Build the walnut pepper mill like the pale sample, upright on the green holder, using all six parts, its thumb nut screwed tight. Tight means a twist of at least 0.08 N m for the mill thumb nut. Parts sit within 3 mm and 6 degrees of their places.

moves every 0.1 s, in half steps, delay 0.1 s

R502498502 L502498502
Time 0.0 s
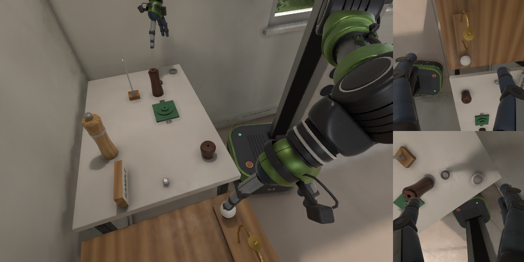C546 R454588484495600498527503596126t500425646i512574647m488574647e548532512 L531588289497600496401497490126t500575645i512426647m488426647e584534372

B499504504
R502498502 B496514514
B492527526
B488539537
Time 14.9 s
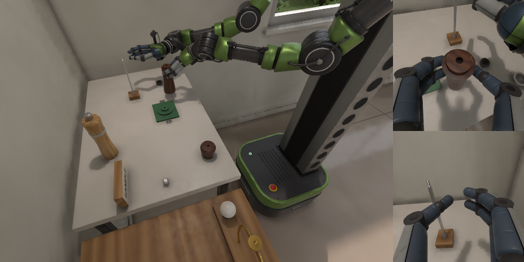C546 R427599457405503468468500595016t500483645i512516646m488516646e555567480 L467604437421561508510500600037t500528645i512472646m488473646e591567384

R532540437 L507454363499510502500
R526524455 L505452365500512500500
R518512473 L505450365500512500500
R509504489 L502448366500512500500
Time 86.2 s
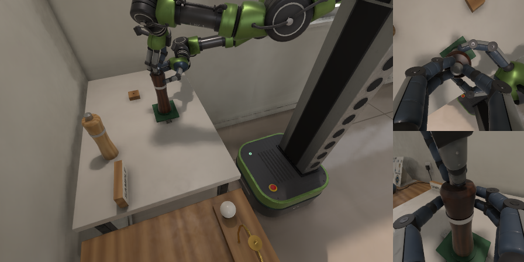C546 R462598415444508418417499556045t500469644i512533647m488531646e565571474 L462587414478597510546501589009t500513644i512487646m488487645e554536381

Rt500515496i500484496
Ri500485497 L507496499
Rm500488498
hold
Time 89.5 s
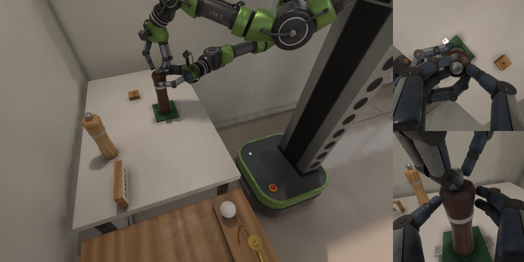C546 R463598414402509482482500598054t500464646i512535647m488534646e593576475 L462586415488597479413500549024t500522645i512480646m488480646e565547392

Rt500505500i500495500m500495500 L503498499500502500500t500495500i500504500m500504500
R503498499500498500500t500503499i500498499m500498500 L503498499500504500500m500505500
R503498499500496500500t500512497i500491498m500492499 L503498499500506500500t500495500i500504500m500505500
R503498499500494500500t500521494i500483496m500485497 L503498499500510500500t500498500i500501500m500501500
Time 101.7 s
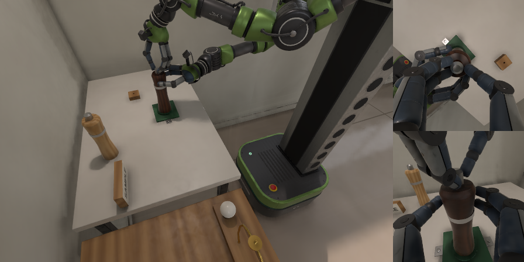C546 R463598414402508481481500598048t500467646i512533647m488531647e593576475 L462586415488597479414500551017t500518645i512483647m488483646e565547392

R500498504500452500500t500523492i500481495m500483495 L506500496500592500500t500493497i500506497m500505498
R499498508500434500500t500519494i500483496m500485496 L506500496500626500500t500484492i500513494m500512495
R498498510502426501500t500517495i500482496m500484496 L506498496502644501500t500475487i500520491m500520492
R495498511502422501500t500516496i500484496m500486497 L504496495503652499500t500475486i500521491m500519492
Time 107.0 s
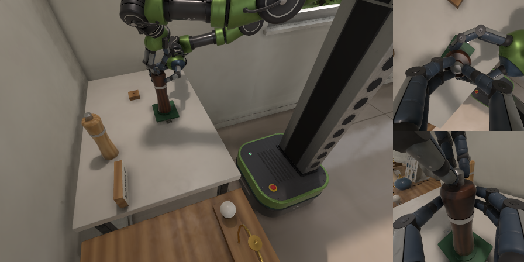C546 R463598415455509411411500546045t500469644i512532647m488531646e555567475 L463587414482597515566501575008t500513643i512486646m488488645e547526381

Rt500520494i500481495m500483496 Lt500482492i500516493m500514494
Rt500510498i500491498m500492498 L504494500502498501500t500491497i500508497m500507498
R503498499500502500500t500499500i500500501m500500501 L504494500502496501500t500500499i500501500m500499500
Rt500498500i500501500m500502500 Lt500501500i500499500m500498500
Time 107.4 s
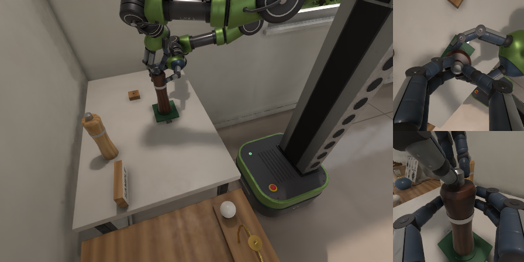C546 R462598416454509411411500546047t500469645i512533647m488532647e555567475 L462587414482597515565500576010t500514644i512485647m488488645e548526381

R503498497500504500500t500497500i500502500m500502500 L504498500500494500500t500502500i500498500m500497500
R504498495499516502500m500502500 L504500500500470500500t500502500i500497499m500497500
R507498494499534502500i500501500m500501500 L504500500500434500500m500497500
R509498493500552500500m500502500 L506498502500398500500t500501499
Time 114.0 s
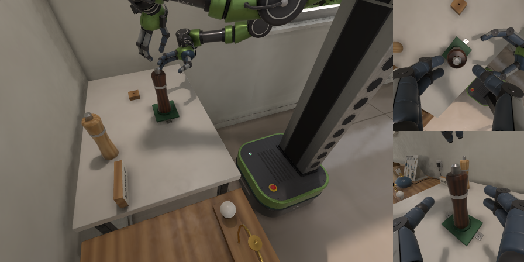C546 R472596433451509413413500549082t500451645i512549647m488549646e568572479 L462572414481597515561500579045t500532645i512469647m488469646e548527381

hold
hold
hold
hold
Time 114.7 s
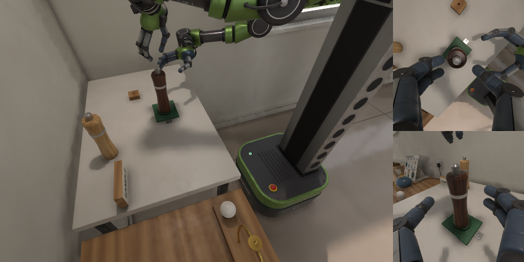C546 R472596433451509413413500549082t500451645i512549647m488549646e568572479 L462572414481597515561500579045t500532645i512469647m488469646e548527381

done
